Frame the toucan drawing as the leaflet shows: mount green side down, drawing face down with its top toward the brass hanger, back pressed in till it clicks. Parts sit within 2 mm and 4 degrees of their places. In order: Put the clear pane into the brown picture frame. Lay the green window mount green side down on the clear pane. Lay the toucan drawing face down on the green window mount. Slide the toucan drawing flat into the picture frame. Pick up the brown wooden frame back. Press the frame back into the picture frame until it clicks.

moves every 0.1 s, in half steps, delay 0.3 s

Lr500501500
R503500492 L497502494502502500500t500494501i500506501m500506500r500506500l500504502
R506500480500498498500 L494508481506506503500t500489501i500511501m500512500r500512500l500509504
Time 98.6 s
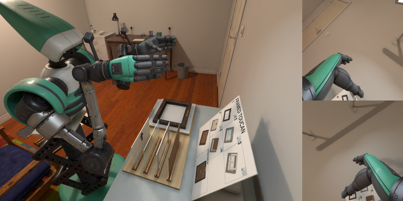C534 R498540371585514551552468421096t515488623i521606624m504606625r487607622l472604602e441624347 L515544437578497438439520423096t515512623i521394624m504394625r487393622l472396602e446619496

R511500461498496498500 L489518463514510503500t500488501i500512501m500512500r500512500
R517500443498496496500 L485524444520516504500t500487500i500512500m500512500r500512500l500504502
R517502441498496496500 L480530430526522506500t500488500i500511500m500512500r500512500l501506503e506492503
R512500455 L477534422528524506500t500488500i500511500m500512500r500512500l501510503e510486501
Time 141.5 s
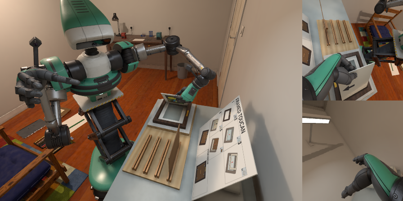C534 R439540335595512471476466409096t515488623i521606624m504606625r487607622l472604602e385627377 L531620444454559566540447575000t516461624i521448626m504451624r488454621l473451609e529563503

Lt500501500i499499500l500498500
L500508504t499502500i500498500m500498500r500498500l500497500
L500506500498500500500t499502500i500498500m500498500r500497500l500496500
L499508494496500502500t499505499i500491500m500493500r500492500l500494500
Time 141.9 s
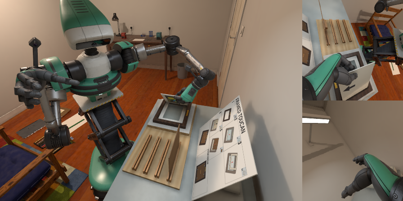C534 R439540335595512471476466409096t515488623i521606624m504606625r487607622l472604602e385627377 L531622444455560567541447575000t517463624i521447626m504450624r488453622l473451609e529563503

L497510486494500501500t499510500i500485500m500487501r500485500l499487500
L496512478494500501500t499514500i500484499m500483501r500481501l499484500
L494516471492500503500t500509501i500491499r500487500l500485500
L493522469492500503500r500491500
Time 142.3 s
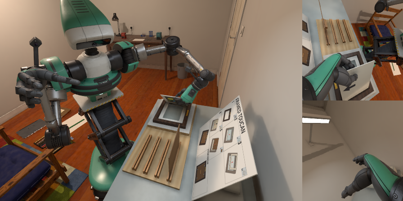C534 R439540335595512471476466409096t515488623i521606624m504606625r487607622l472604602e385627377 L531624444455561566541449575008t516466624i521441626m504445624r488447621l473445609e529564503

L492528471490500503500i500501500l501495500e502506478
L490532473490500503500
L492538475490500503500
L492546479488500505500
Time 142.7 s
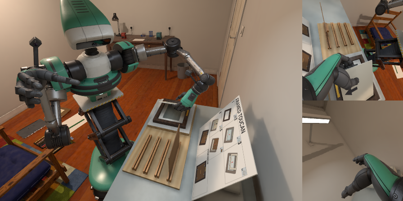C534 R439540335595512471476466409096t515488623i521606624m504606625r487607622l472604602e385627377 L529628438454563562542454578033t515477625i521429625m504430625r488430622l472429609e530565500

L497556490488498505500
L500556498488498503500
L501536494
L499510484
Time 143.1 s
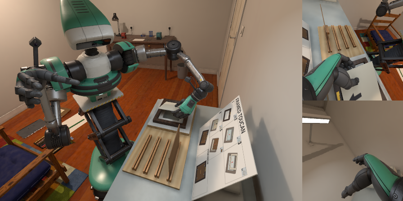C534 R439540335595512471476466409096t515488623i521606624m504606625r487607622l472604602e385627377 L528637433452566557544462581033t515477625i521429626m504430625r488429622l473427609e530568495

L498494474
L496486472
L498476480
L499468492
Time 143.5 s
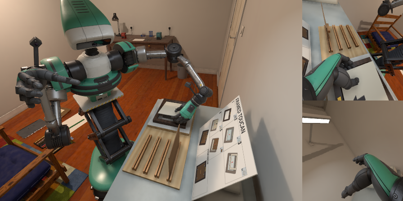C534 R439540335595512471476466409096t515488623i521606624m504606625r487607622l472604602e385627377 L528643430451568554544465583033t515477625i521430626m504430625r488429622l473427609e530572494

L500478498
L500492500
hold
hold
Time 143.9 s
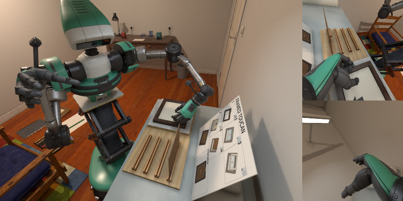C534 R439540335595512471476466409096t515488623i521606624m504606625r487607622l472604602e385627377 L527638427451569554543465583033t515477625i521430626m504430625r488429622l473427609e530571491

L502496504500506498500
L503490506499510494500
L507484509499518490500
L509480513499526484500
L511476515498530482500
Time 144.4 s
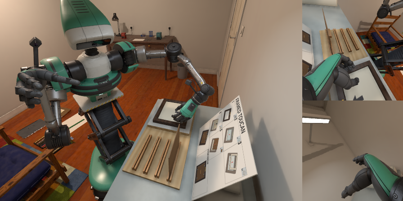C534 R439540335595512471476466409096t515488623i521606624m504606625r487607622l472604602e385627377 L528638427453569555545465582033t515477625i521430626m504430625r488429622l473427609e530570491

L511474517498532480500
L510474519498532480500
L510476519500532480500
L511476517500532480500e495470506
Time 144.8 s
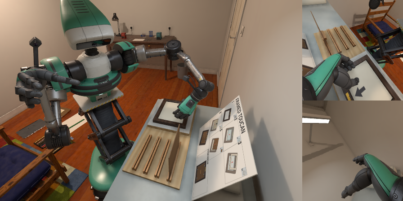C534 R439540335595512471476466409096t515488623i521606624m504606625r487607622l472604602e385627377 L531634430472574561555460573033t515477625i521430626m504430625r488429622l473427609e530567491

L511476517498532480500
L510474519498532480500
L510476521500532480500
L510476519500532480500
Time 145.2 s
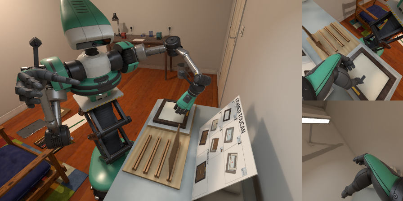C534 R439540335595512471476466409096t515488623i521606624m504606625r487607622l472604602e385627377 L534629434498577564564452560033t515477625i521430626m504430625r488429622l473427609e529561492

L510476519498532480500e500496526
L510476519498532480500e500498526
L510478521500532480500e498494526
L510478521500532480500
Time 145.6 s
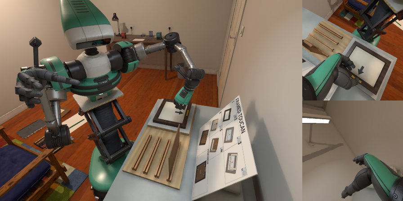C534 R439540335595512471476466409096t515488623i521606624m504606625r487607622l472604602e385627377 L537624438525576560569443544033t515477625i521430626m504430625r488429622l473427609e528557496

L509478517498532480500
L502484504498530480500
L493496487500530480500
L477514460500530478500
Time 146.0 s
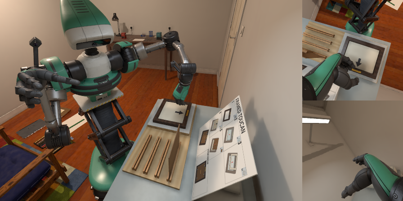C534 R439540335595512471476466409096t515488623i521606624m504606625r487607622l472604602e385627377 L541619442549571551568433529033t515477625i521430626m504430625r488429622l473427609e528556502

L462528434498528476500
L453534418496528474500
L449538413496528474500e486486404
L449540413496528476500e479490398
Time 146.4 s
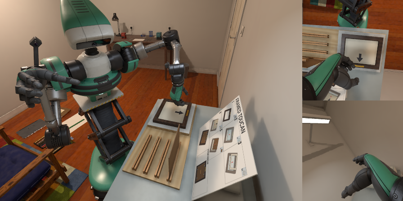C534 R439540335595512471476466409096t515488623i521606624m504606625r487607622l472604602e385627377 L539619436569562537561423515033t515477625i521430626m504430625r488429622l473427609e527554502

L451540413498528476500
L451540413498528476500
L451540413496528476500
L453540414496530476500
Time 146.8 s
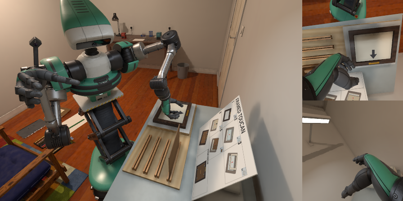C534 R439540335595512470476466409096t515488623i521606624m504606625r487607622l472604602e385627377 L529627417585548520548412506033t515477625i521430626m504430625r488429622l473427609e524551482

L453540414496530476500
L453540414496530474500
L455540414496528474500e454564426
L457538416496528476500e467584445
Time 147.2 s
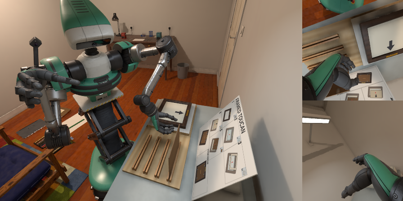C534 R439540335595512470476466409096t515488623i521606624m504606625r487607622l472604602e385627377 L519634398595531501531405499033t515477625i521430626m504430625r488429622l473427609e516555461

L462538424498524480500e470590457
L473528445497518484500e474570472
L483520466499512490500e483544485
L493508485499508494500
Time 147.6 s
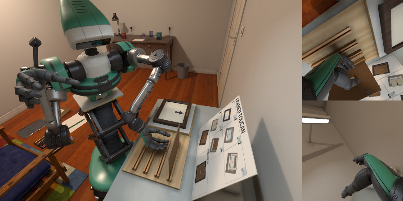C534 R439540335595512471476466409096t515488623i521606624m504606625r487607622l472604602e385627377 L510642380597514481513401496033t515477625i521430626m504430625r488429622l473427609e507567445

hold
hold
hold
L500500500
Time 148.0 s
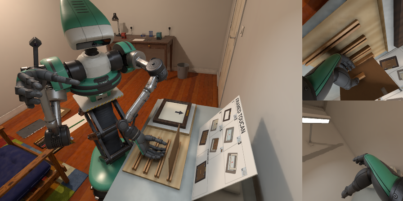C534 R439540335595512471476466409096t515488623i521606624m504606625r487607622l472604602e385627377 L507645373596507474506400496032t515477625i521430626m504430625r488429622l473427609e502577440

hold
L506498495
L517496489498498498500
L529494486
L535496485498500498500t500496500i500504500m500502501r500503500l500502500
L535496487t500493500i500506500m500504501r500505500l500504500
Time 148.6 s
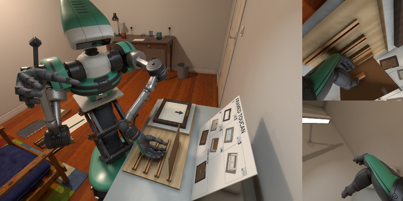C534 R439540335595512471476466409096t515488623i521606624m504606625r487607622l472604602e385627377 L507645373596507474506400496032t515477625i521430626m504430625r488429622l473427609e502577441

L525498490i500506500m500505500r500505500l500504500
L514498495t500494500i500506500m500506500r500505500l500505500
Lt500495500i500506500m500506500r500505500l500505500
Lt500495500i500506500m500506500r500505500l500505500
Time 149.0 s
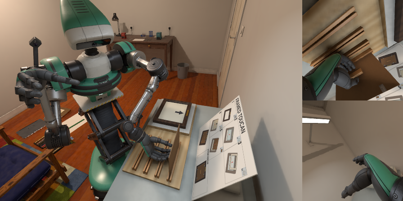C534 R439540335595512471476466409096t515488623i521606624m504606625r487607622l472604602e385627377 L514644370597505475505400498027t515474625i521433626m504432626r488431622l473429609e503577441

Lt499495500m500506500r500505500l500505500
Lt500498499i500503499m500502499r500506500l500506500
Lt501490497i500506498m500503498r500507500l500508500
Lt502482493i500510496m500504497r500503499
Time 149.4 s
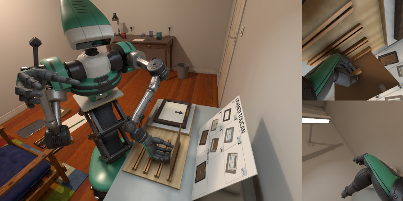C534 R439540335595512471476466409096t515488623i521606624m504606625r487607622l472604602e385627377 L516644369597505474505400498014t516468625i521439626m504439626r488438622l473435609e504577441

Lt502476491i499512496m500505498r500504498
Lr501505498
L500498500i499512496m501505498r501504499
L500492500
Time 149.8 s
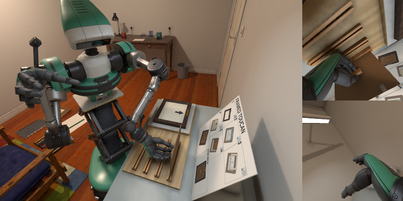C534 R439540335595512471476466409096t515488623i521606624m504606625r487607622l472604602e385627377 L516644369597505474504400498012t516468625i521441626m504441625r487442623l473443610e504577441

L500480500
L498462500i500513495r500504498
L498450500
L500452500
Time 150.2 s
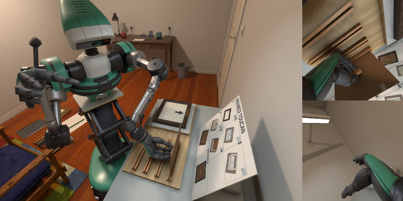C534 R439540335595512471476466409096t515488623i521606624m504606625r487607622l472604602e385627377 L516643369597505474505400498011t516466624i521441626m504441625r488442622l473445609e504577441

L500464500
L500478500
hold
hold
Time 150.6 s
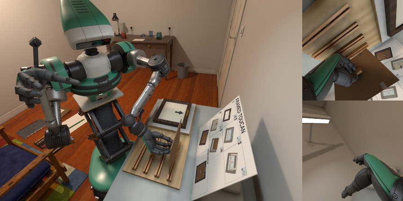C534 R439540335595512471476466409096t515488623i521606624m504606625r487607622l472604602e385627377 L515634369596505474505400498011t516466624i521441626m504441625r487442622l473445609e505572443

hold
L507494515500504502500
L515488533503508506500
L527476559507516511500t500479492e556460567
L535470577509522515500e570454596
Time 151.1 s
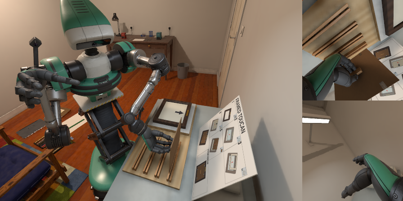C534 R439540335595512471476466409096t515488623i521606624m504606625r487607622l472604602e385627377 L515633369597505474505400498011t516466624i521440626m504441625r487442622l473445609e505571443

L542464592510526519500e574452625
L546464596512528521500
L548462596512528519500
L546466596512528519500
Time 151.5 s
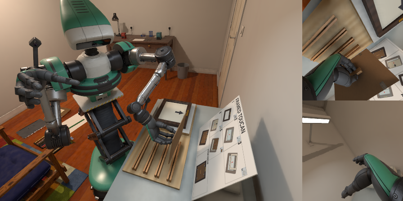C534 R439540335595512471476466409096t515488623i521606624m504606625r487607622l472604602e385627377 L520629379592513464511401493011t516466624i521441626m504441625r487442622l473445609e516564456

L544466594512526521500
L540470590512524521500
L528482575514516523500e497512608
L515496561516506525500e492506568
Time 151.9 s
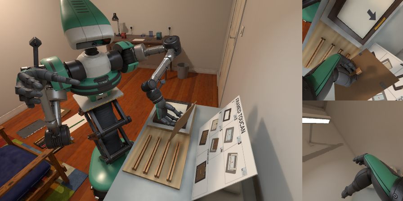C534 R439540335595512471476466409096t515488623i521606624m504606625r487607622l472604602e385627377 L529622399580530448523405481011t516466624i521441626m504441625r487442622l473445609e528559487

L504508549520496526500
L498516542522490528500
L497518540524488528500
L497518540523488530500
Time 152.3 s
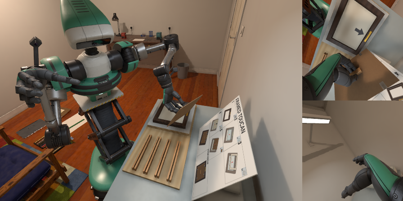C534 R439540336595512471476465409096t515488623i521606624m504606625r487607622l472604602e385627377 L534619415566548442536412468011t516466624i521441626m504441625r487442622l473445609e528561511

L495518540521488530500
L495518540522490528500
L495518540522490528500
L495520538522490528500t499479492
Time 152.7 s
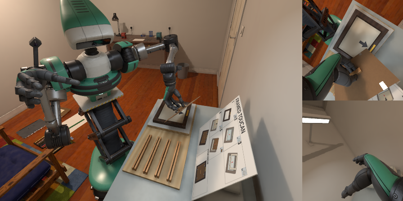C534 R439540335595512471476466409096t515488623i521606624m504606625r487607622l472604602e385627377 L533623424558569456555428459011t516466624i521441626m504441625r487442622l473445609e528562513

L495520538521488530500
L497520538522488528500
L497518540522490528500
L495520540524490528500
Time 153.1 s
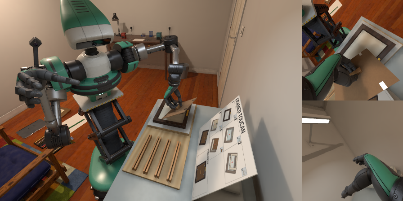C534 R439540335595512471476466409096t515488623i521606624m504606625r487607622l472604602e385627377 L532628433544585472572448454011t516466624i521441626m504441625r487442622l473445609e528564514

L495520540523490530500e505502490
L497522538522490528500
L499522536520490526500
L497522536520490526500
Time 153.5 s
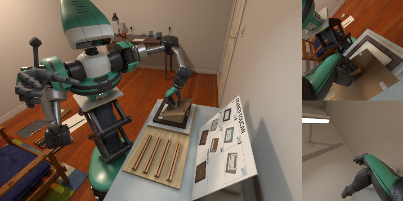C534 R439540335595512471476466409096t515488623i521606624m504606625r487607622l472604602e385627377 L530633442526596489584472454011t516466624i521441626m504441625r487442622l473445609e528566513

L498520528516492519500
L498520520511494513500
L497516510505498506500
L498508504
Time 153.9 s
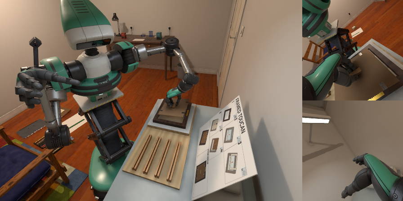C534 R439540335595512471476466409096t515488623i521606624m504606625r487607622l472604602e385627377 L529638451507600505590496458011t516466624i521441626m504441625r487442622l473445609e529568511

L500502500t499479492i499514495m500504499r501504498
hold
hold
hold
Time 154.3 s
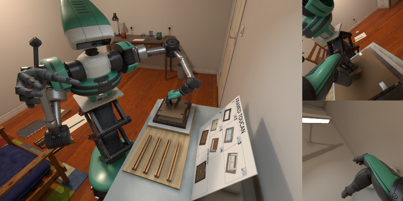C534 R439540335595512471476466409096t515488623i521606624m504606625r487607622l472604602e385627377 L528641454500599511591504460011t516466624i521441626m504441625r487442622l473445609e529569510

L500506500
L500514498500500502500
L502522498
L502524498
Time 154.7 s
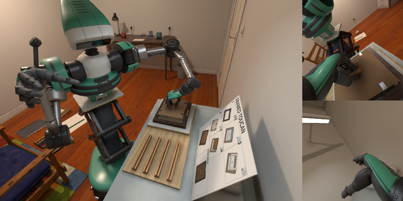C534 R439540335595512471476466409096t515488623i521606624m504606625r487607622l472604602e385627377 L528641453500599511591504460011t516466624i521441626m504441626r488442621l473445609e529569510

L502524498
L500518498
L500514500
L500512500
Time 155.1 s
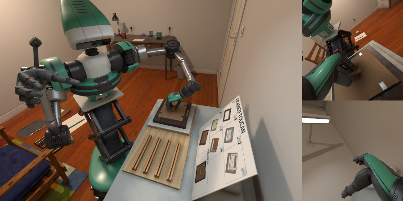C534 R439540335595512471476466409096t515488623i521606624m504606625r487607622l472604602e385627377 L529646453499599511591505460011t516466624i521441626m504441626r488442621l473445609e530571509

hold
hold
hold
L500506500
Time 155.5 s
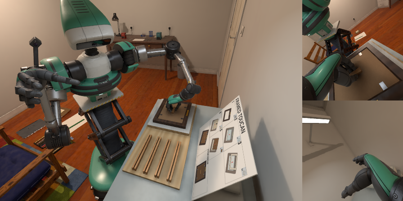C534 R439540335595512471476466409096t515488623i521606624m504606625r487607622l472604602e385627377 L529649453499599511591505460011t516466624i521441626m504441626r488442621l473445609e530572507

L500512500
L500518500
L500526502
L502530502500500502500t498480492r501502499
L502530500t501479492i499513495m500505497r500501500
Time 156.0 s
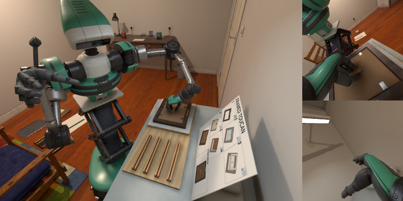C534 R439540335595512471476466409096t515488623i521606624m504606625r487607622l472604602e385627377 L529650453500599510591505460011t516466624i521441626m504441626r488442621l473445609e530572507

L502532500
hold
hold
L500524502
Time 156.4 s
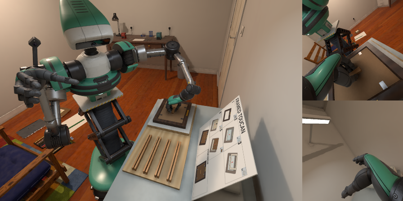C534 R438540336595512471476466409096t515488623i521606624m504606625r487607622l472604602e385627377 L529651453499600510591504459010t517466624i522440626m504441625r488442621l473445609e530572507

L500516502
L500504502
L500492502
L500484502
L500478502
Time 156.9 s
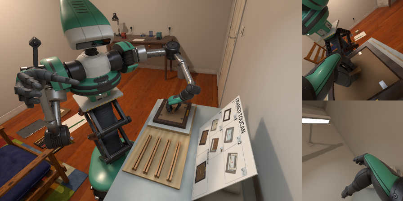C534 R439540335595512471476466409096t515488623i521606624m504606625r487607622l472604602e385627377 L529651453500600510591504459010t517465623i522440626m504440624r488441622l473445609e530572507

L498480500
hold
hold
L500492500
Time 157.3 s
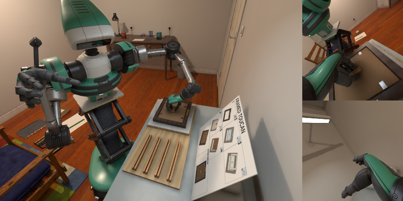C534 R439540335595512471476466409096t515488623i521606624m504606625r487607622l472604602e385627377 L529648453499599510591505459011t516466624i522440626m504440625r488441622l473445609e530572508

hold
hold
L498496500
hold
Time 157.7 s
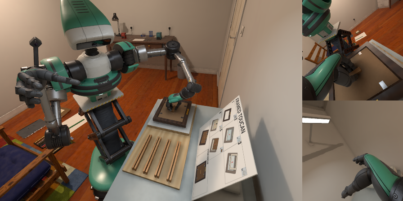C534 R439540335595512471476466409096t515488623i521606624m504606625r487607622l472604602e385627377 L529647453499599510591505460011t516466624i522440626m504440625r488441622l473445609e530572508

L500500500e501494494
L500504502502500498500
L500506500
L498510500t501484495i499510497m500505499
L498506500t500495499i500503499m500502500r500501500
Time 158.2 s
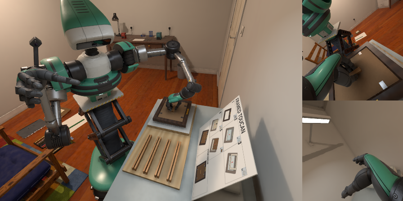C534 R439540335595512471476466409096t515488623i521606624m504606625r487607622l472604602e385627377 L529647453499599510591505460011t516466624i522440626m504440625r488441622l473445609e530571508

L500502502t500501500i500499500m500499500r500499500l500499500
L500496502t500501500i500499500r500498500l500498500
L500492500t500501499i500498499m500498499r500497500l500497500
L498488500t500502500i500498500m500497500r500497500l500497500
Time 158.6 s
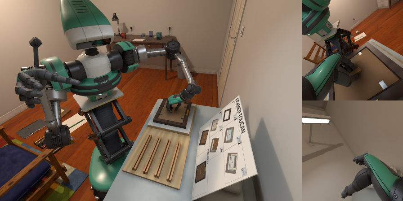C534 R439540335595512471476466409096t515488623i521606624m504606625r487607622l472604602e385627377 L529650453500599511591505460012t517466624i522439626m504440625r488441622l473445609e530571507

L498482500t500505500i500494500m500494500r500493500l500493500
L498468502t499508500i500492500m500492500r500491500l500486500
L494454501m500494500
L482438502t499504500l500492500
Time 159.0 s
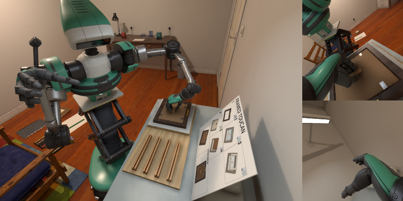C534 R439540335595512471476466409096t515488623i521606624m504606625r487607622l472604602e385627377 L529648453500599511591505460016t516468624i522437626m504438625r488438622l473442609e530571507

L470430503i499499500
L463426505
L463426505m500499500
L469440505
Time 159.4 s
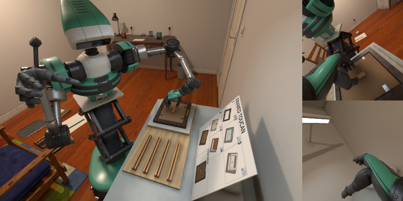C534 R439540335595512471476466409096t515488623i521606624m504606625r487607622l472604602e385627377 L527639453500599511591505460031t515476624i522430626m504430625r487430622l473428610e529569511

L478460504e493488509
L490480501e496486504
Le500494500
L500500500
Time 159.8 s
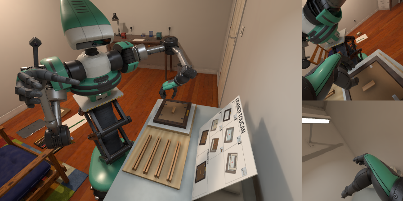C534 R439540335595512471476466409096t515488623i521606624m504606625r487607622l472604602e385627377 L520626454500599511591504459032t515477624i521429626m504430625r487429622l473428610e528566516

hold
hold
hold
hold
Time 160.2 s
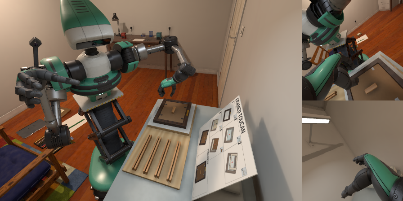C534 R439540335595512471476466409096t515488623i521606624m504606625r487607622l472604602e385627377 L518622454500599511591505460032t515477624i521429626m504429625r487429622l473428610e528565516

hold
hold
hold
hold
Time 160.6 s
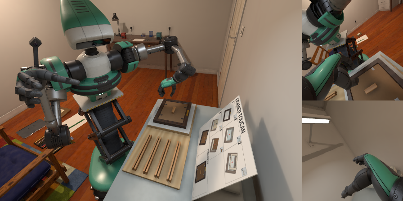C534 R439540335595512471476466409096t515488623i521606624m504606625r487607622l472604602e385627377 L518622455499599511591505460032t515477624i521429626m504429625r487429622l473428610e528565516

hold
hold
hold
